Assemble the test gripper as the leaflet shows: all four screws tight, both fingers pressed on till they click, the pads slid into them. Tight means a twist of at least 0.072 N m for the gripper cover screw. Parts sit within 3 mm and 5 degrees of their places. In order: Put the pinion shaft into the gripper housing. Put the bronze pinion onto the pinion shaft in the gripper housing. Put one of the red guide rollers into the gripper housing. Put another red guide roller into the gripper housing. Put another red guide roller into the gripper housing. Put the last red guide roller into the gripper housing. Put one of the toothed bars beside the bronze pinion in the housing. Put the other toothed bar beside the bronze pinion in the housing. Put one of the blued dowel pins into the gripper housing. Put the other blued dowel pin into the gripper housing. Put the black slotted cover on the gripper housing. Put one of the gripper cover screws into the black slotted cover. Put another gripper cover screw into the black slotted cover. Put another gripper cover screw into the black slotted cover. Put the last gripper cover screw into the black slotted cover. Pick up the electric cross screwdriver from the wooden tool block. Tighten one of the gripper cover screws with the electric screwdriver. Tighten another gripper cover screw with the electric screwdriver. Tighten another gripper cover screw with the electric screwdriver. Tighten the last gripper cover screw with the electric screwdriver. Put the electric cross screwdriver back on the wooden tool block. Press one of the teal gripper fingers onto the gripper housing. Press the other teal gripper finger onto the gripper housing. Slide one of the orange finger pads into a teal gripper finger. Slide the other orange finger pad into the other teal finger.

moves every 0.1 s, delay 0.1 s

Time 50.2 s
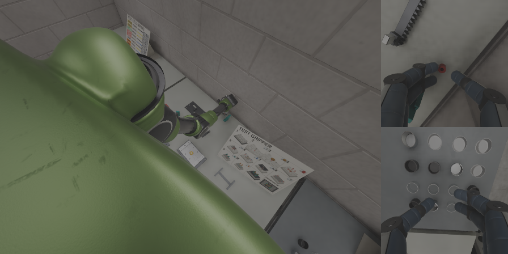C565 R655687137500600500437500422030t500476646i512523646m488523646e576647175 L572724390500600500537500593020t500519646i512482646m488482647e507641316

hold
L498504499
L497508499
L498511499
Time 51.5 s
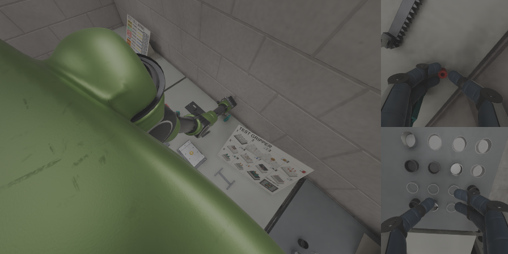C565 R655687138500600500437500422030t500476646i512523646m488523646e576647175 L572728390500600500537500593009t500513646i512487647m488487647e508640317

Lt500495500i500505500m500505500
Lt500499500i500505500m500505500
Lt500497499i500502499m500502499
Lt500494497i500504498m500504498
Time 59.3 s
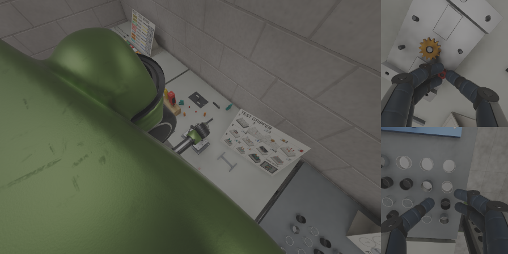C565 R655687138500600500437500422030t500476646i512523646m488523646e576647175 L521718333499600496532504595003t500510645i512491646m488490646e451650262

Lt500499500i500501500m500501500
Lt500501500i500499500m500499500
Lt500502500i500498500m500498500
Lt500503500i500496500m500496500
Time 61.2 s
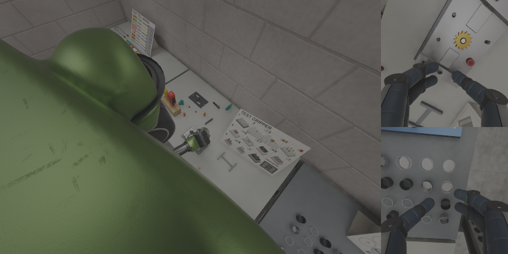C565 R655687138500600500437500422030t500476646i512523646m488523646e576647175 L519711314499600498534502594020t500520645i512482647m488482647e433645267

L494505438500502499500
L495508440
L495514443500501499500
L495522447500501500500
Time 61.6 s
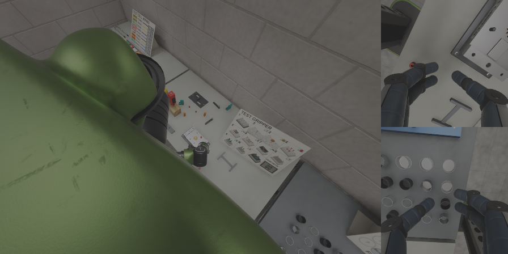C565 R655687138500600500437500422030t500476646i512523646m488523646e577647175 L518712292500600500535500593020t500520645i512482647m488482647e428642291

L496529459500501500500
L498532473
L498525486
L499514494
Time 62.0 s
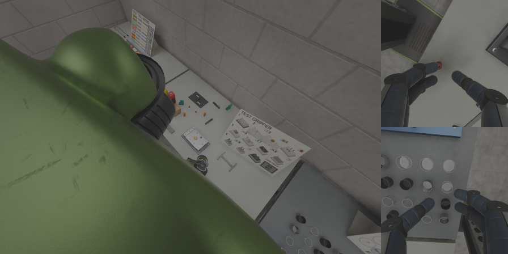C565 R655687138500600500437500422030t500476646i512523646m488523646e576647175 L516722279500600501536499593020t500520645i512482647m488482647e436645301

hold
hold
hold
L499504500
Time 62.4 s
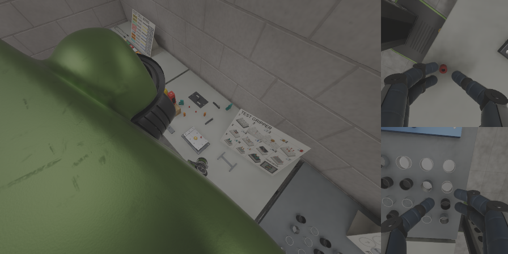C565 R655687138500600500437500422030t500476646i512523646m488523646e576647175 L516724278500600500536500593020t500520645i512482647m488482647e437645301

L499509500
L499512500
L499511500
L499507501
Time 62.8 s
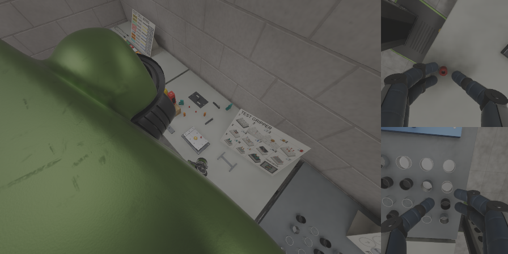C565 R655687138500600500437500422030t500476646i512523646m488523646e576647175 L516727278500600500536500593020t500520645i512482647m488482647e437645300

hold
L499501501
L499501500500501500500
Lt500497500i500504500m500504500
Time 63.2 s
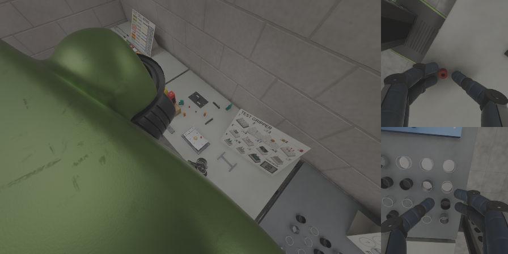C565 R655687138500600500437500422030t500476646i512523646m488523646e576647175 L516729278500600500536500593020t500520645i512482647m488482647e438646300

Lt500496500i500505500m500505500
hold
Lt500496500i500505500m500505500
Lt500496500i500505500m500505500
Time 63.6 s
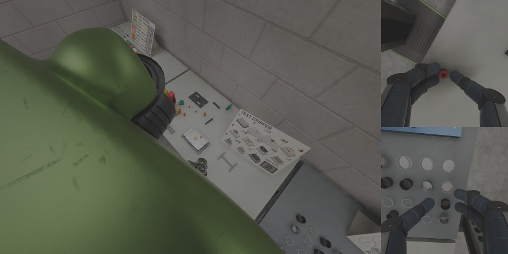C565 R655687138500600500437500422030t500476646i512523646m488523646e576647175 L516729278500600500537500593013t500516645i512486646m488487646e438646300

Li500505500m500505500
Lt500496500i500505500m500505500
Lt500501500i500505500m500505500
Li500500499m500505500
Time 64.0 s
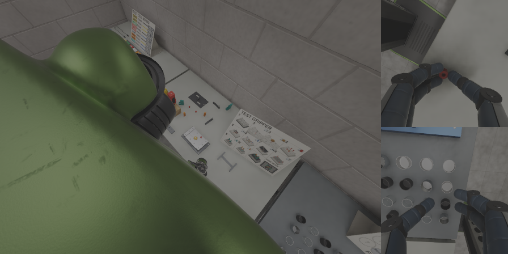C565 R655687138500600500437500422030t500476646i512523646m488523646e576647175 L516728278500600500537500593005t500513645i512491647m488491647e438646300

Lt500497499i500502499m500502499
Lt500493497i500503498m500502498
Li500503499
Lt500494498
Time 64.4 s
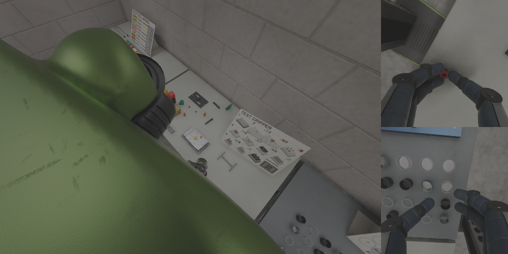C565 R655687138500600500437500422030t500476646i512523646m488523646e576647175 L516729278500600500537500593004t500513645i512491646m488493646e438646300

Lt500496499i500504499
Lm500503499
hold
hold
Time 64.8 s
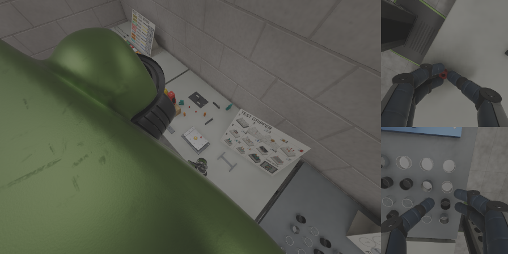C565 R655687138500600500437500422030t500476646i512523646m488523646e576647175 L516729278500600500537500593003t500512645i512492646m488492646e438646300

L497494502
L493487506
L484480516500499499500
L476476527
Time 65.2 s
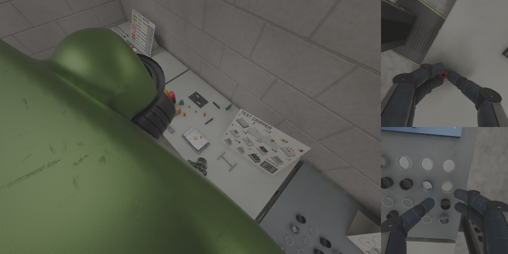C565 R655687138500600500437500422030t500476646i512523646m488523646e576647175 L515726279500600500537500593003t500512645i512492647m488492646e434644301

L472477538500498500500
L473479544
L479483544500498500500
L486486542
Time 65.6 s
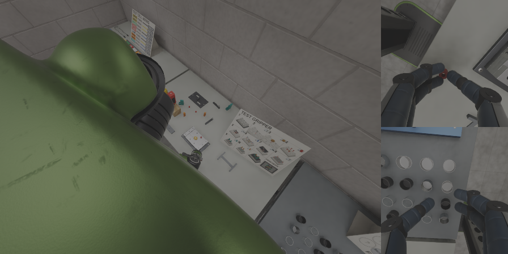C565 R655687138500600500437500422030t500476646i512523646m488523646e577647175 L506718292500600499535501594003t500512645i512492647m488492646e418636287

L492488540
L497490543501499500500
L503492547501498500500
L507496548
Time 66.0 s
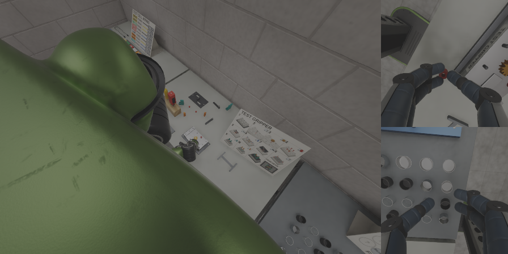C565 R655687138500600500437500422030t500476646i512523646m488523646e577647176 L504714307500600499534501594003t500512645i512492647m488492646e423637258

L508502542
L506507530501499500500
L503506516
hold
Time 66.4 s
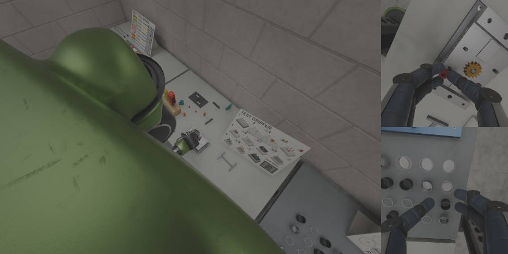C565 R655687138500600500437500422030t500476646i512523646m488523646e576647175 L507715320500600499532501595003t500512645i512492647m488492646e436641251

hold
hold
hold
L500500501499500501500
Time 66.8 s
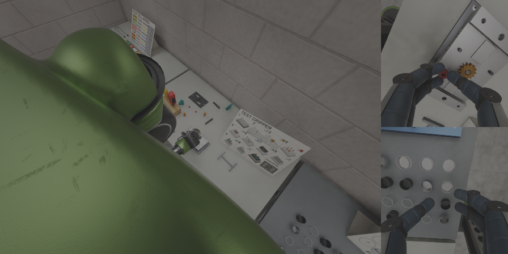C565 R655687138500600500437500422030t500476646i512523646m488523646e577647175 L507715321500600500532500595003t500512645i512492647m488492646e436642251

L500501501498500502500
L500501501497500503500
L499502500497500503500
L500503500
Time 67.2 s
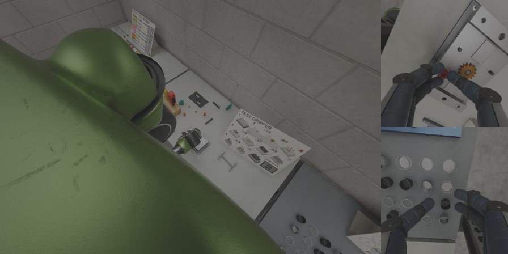C565 R655687138500600500437500422030t500476646i512523646m488523646e576647175 L507715321497600498532503595003t500512645i512492647m488492646e438643252

L499505501499500501500
L499508501
L499509501
L499506500
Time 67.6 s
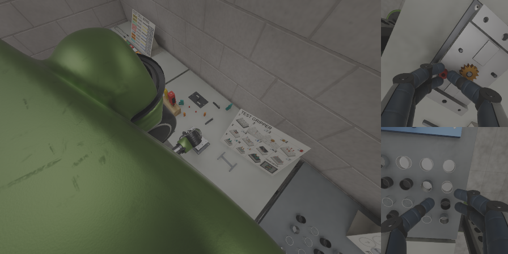C565 R655687138500600500437500422030t500476646i512523646m488523646e576647175 L507717321496600496532505595003t500512645i512492647m488492646e439643253

hold
hold
hold
Lt500498499i500502499m500502499
Lt500499500i500499500m500499500
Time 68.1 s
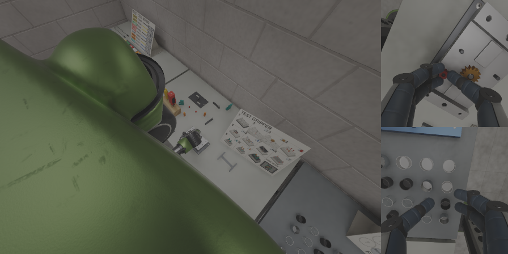C565 R655687138500600500437500422030t500476646i512523646m488523646e576647175 L507718321496600496532505595003t500512645i512492647m488492646e439643253

Lt500502500i500498500m500498500
Lt500503500i500497500m500497500
Lt500503500i500497500m500497500
hold
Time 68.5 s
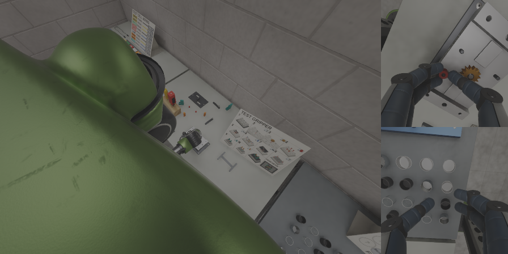C565 R655687138500600500437500422030t500476646i512523646m488523646e576647175 L507718321496600496532505595009t500515645i512489647m488489646e439643253

Lt500502500
hold
hold
hold
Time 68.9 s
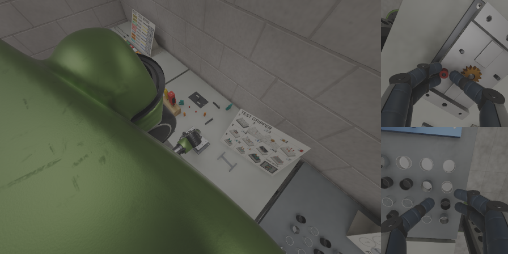C565 R655687138500600500437500422030t500476646i512523646m488523646e576647175 L507718321496600496532505595011t500516645i512488647m488488646e439643253

hold
L499493502t500504500i500495500m500495500
L499485505500498500500t500505501m500494500
L497482518500494500500t500504501i500495500
L495484533500489500500t500500501
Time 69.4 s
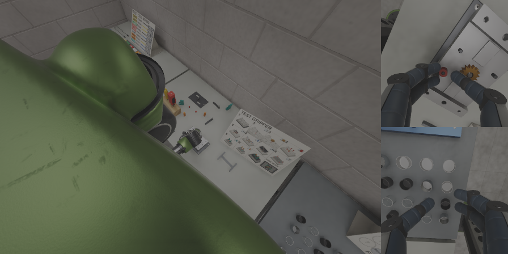C565 R655687138500600500437500422030t500476646i512523646m488523646e576647175 L507715322496600496531505595019t500520645i512484647m488484646e440644252

L494489548500485499500t500499500
L493492558501482499500
L492495563501480499500
L491496564501480500500
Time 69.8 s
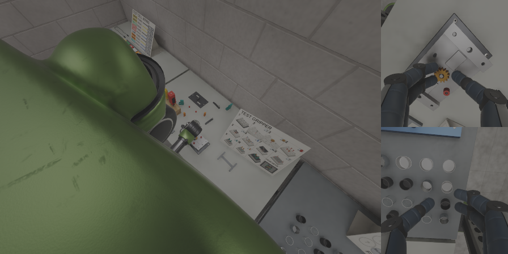C565 R655687138500600500437500422030t500476646i512523646m488523646e576647175 L506711338498600496513504599020t500519645i512482647m488482646e455649256

L491498564501480500500
L492499564502480500500
L492500564502480500500
L492501564502479500500
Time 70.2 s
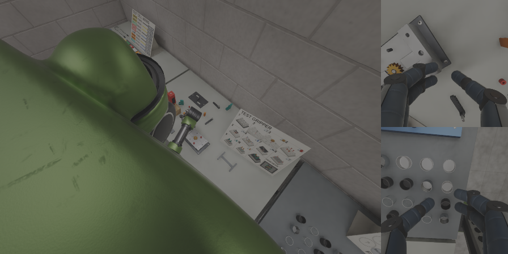C565 R655687138500600500437500422030t500476646i512523646m488523646e576647175 L503711361500600496488504599020t500519645i512482647m488482646e468654271

L492503564502479500500
L492505563502480501500
L492507563502480501500
L492510561502480500500
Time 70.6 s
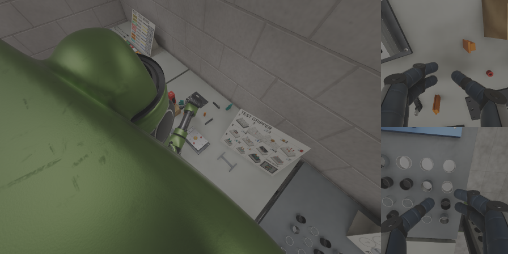C565 R655687138500600500437500422030t500476646i512523646m488523646e576647175 L501712384500600498463502593020t500519645i512482647m488482646e477654291

L492516557502481500500
L493521551502483500500
L494525537502487501500
L496525523501491500500
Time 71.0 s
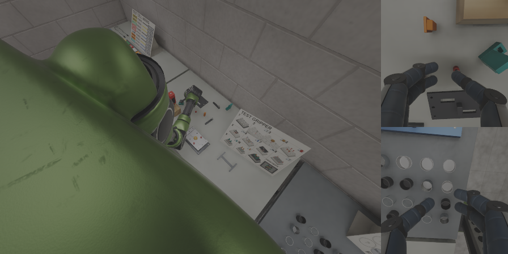C565 R655687138500600500437500422030t500476646i512523646m488523646e576647175 L498719404500600499443501582020t500519645i512482647m488482646e482650310

L498518509501495500500
L499508503
hold
hold
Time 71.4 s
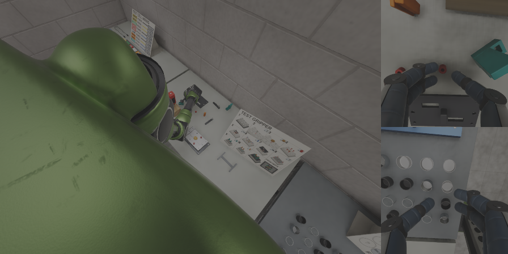C565 R655687137500600500437500422030t500476646i512523646m488523646e576647175 L498725407500600500438500578020t500519645i512482647m488482646e483648314

hold
L499504500
L499509500
L499511499
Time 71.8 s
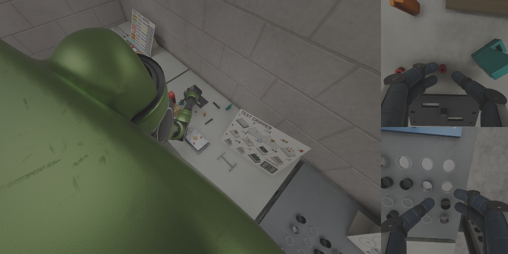C565 R655687138500600500437500422030t500476646i512523646m488523646e576647175 L498725408500600500438500579020t500519645i512482647m488482646e483648314

L499511499
L500507499
hold
hold
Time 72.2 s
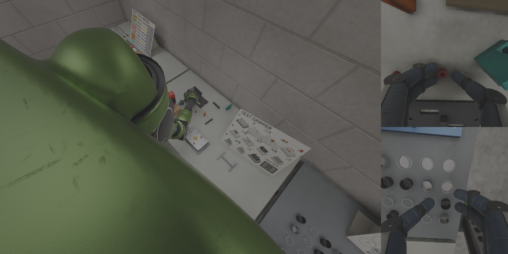C565 R655687138500600500437500422030t500476646i512523646m488523646e576647175 L498728408500600500438500579020t500519645i512482647m488482646e484648315

hold
Lt500495500i500505500m500505500
hold
hold
Lt500495500i500505500m500505500
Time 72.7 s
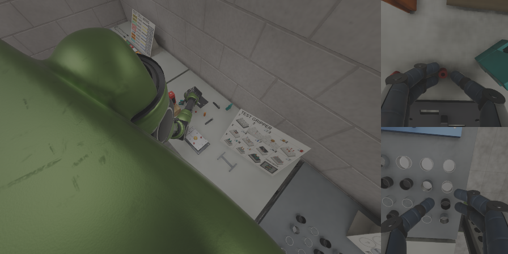C565 R655687138500600500437500422030t500476646i512523646m488523646e576647175 L498728408500600500438500579013t500516645i512486647m488486646e484648315

Lt500495500i500505500m500505500
Li500505500
Lt500500501i500505500m500505500
Lt500498499i500502499m500502499
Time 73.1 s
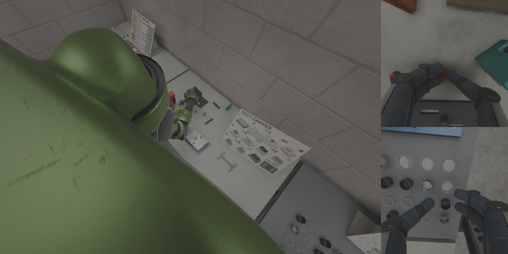C565 R655687138500600500437500422030t500476646i512523646m488523646e576647175 L498728408500600500438500579005t500512646i512490647m488490647e484648315

Lt500494497i500503498m500503498
hold
Lt500493498i500504499m500503499
Lt500495499i500504499m500504499
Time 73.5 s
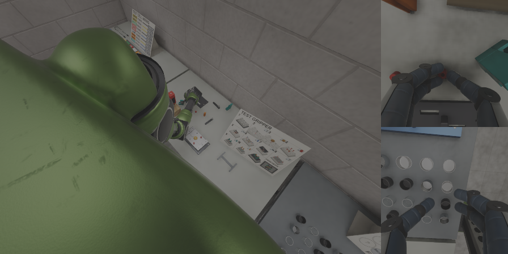C565 R655687138500600500437500422030t500476646i512523646m488523646e576647175 L498729407500600500438500579003t500511645i512490646m488491646e484648315

hold
hold
L500494498
L504488493
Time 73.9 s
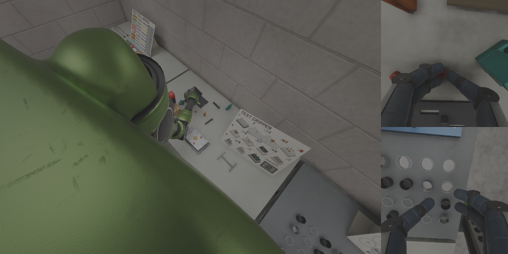C565 R655687138500600500437500422030t500476646i512523646m488523646e576647175 L498728407500600500438500579003t500510645i512490647m488491646e484648315

L512482481500499500500
L521480468
L525480456500499500500
L527482448500499500500
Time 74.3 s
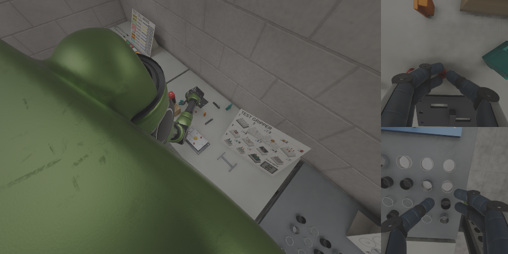C565 R655686137500600500437500422030t500476646i512523646m488523646e576647174 L503723400500600501437499578003t500511645i512490647m488491646e483651305

L524485443
L521487441499498500500
L517488440
L513489439
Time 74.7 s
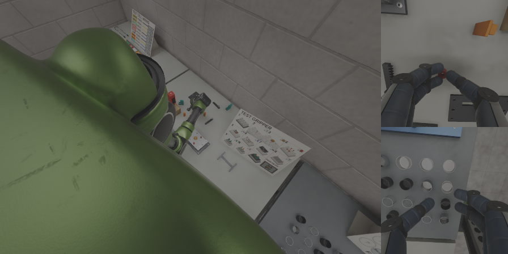C565 R655687138500600500437500422030t500476646i512523646m488523646e576647175 L512717380499600501436499577003t500511645i512490647m488491646e479654290

L508491438499499499500
L504492437
L499494437500498500500
L495497441
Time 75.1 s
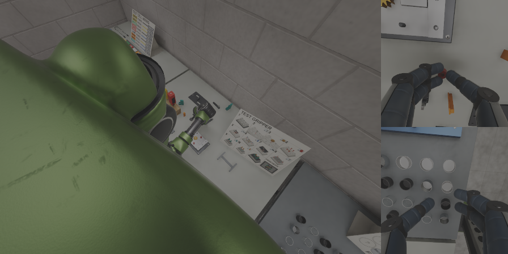C565 R655687138500600500437500422030t500476646i512523646m488523646e576647175 L515714361500600501435499576003t500511645i512490647m488491646e472655280

L493503452
L493508466
L496508482
hold
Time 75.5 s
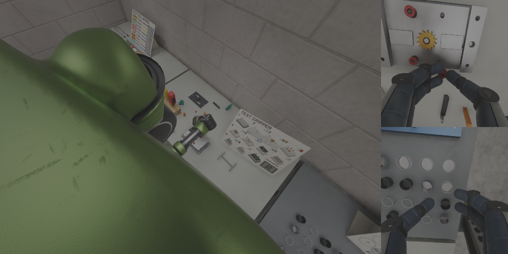C565 R655687138500600500437500422030t500476646i512523646m488523646e576647175 L513715342499600502434498575003t500511645i512490647m488491646e461653270

hold
L498500500499500499500
L498500500
hold
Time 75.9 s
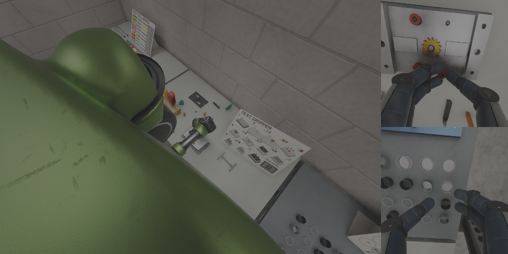C565 R655687138500600500437500422030t500476646i512523646m488523646e576647175 L513715341500600501434499575003t500511645i512490647m488491646e460653270

hold
L498500500499500500500
L498500500498500499500
L498501501497500498500
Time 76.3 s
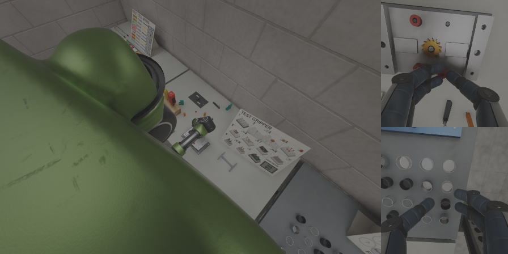C565 R655687138500600500437500422030t500476646i512523646m488523646e576647175 L513715341500600499434500575003t500511645i512490647m488491646e461653270

L498502501
L498503501
L498505500
L498506500
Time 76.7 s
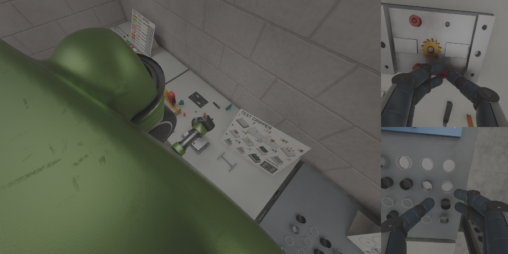C565 R655687138500600500437500422030t500476646i512523646m488523646e576647175 L513716341502600498434503575003t500511645i512490647m488491646e461653270

L498507500
L498505500
L499503500
hold
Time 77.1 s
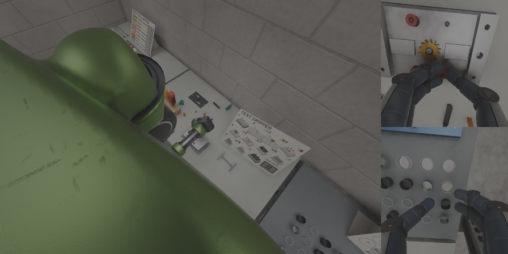C565 R655687138500600500437500422030t500476646i512523646m488523646e576647175 L513718341502600498434503575003t500511645i512490647m488491646e461653270

hold
hold
Lt500498499i500502499m500502499
Lt500500499i500500501m500501500
Lt500502500i500498500m500498500
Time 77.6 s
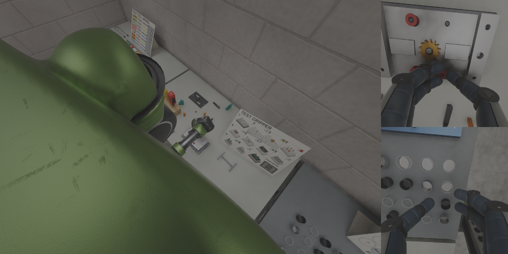C565 R655687138500600500437500422030t500476646i512523646m488523646e576647175 L513718341502600498434503575004t500511645i512490647m488491646e461653270

Lt500503500i500497500m500497500
Lt500504500i500496499m500496500
Li500496500m500496500
Lt500503500
